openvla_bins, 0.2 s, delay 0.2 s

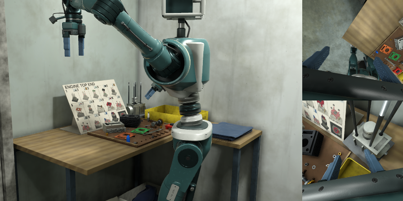R -25 -25 2143, -65 76 5, -14 -18 97, 58. L -312 -193 1311, -2 98 18, 24 -17 96, 110. Base. Camera 1330, 2 -98 -18

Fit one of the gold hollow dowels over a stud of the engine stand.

126 138 115 141 119 80 70 128 128 128 128 128 128 255 128 128 128
